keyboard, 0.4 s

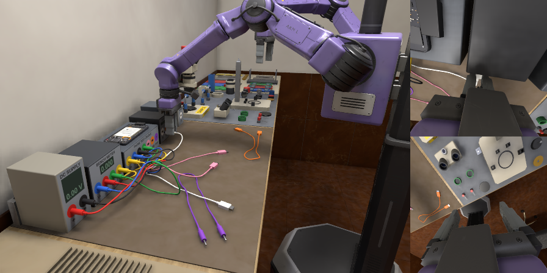R 258 152 1294, 0 100 0, 54 0 84, 94. L -121 362 972, 0 100 0, 26 0 97, 16. Base. Camera 412, 0 37 93, 100 0 0

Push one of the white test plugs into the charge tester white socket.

L> a11 f1 w3 x15
